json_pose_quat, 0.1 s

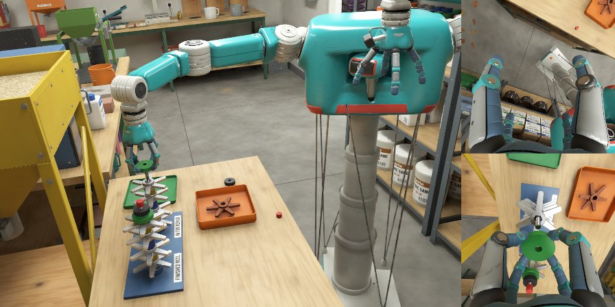R 484 -642 1103, 1 0 -100, 36 93 0, 44, tips 0 -28 123, 29 0 123, 0 29 123, -28 0 123. L 419 -18 1305, 0 0 -100, 0 -100 0, 126, tips 0 73 123, 73 0 123, 0 -73 123, -73 0 123. Base. Camera 1358 -209 1597, -87 -19 -46, -17 98 -8
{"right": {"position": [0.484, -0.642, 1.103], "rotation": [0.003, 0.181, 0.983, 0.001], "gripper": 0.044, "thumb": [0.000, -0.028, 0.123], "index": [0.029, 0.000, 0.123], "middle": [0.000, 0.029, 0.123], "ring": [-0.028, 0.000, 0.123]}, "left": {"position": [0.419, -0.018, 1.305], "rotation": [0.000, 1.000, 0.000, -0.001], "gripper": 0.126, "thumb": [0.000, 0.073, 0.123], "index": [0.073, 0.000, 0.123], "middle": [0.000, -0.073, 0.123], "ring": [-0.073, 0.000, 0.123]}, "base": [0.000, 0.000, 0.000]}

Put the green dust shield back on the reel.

{"right": {"position": [0.468, -0.649, 1.101], "rotation": [0.003, 0.182, 0.983, 0.001], "gripper": 0.029, "thumb": [0.000, -0.016, 0.118], "index": [0.013, 0.000, 0.117], "middle": [0.000, 0.011, 0.116], "ring": [-0.011, 0.000, 0.116]}}
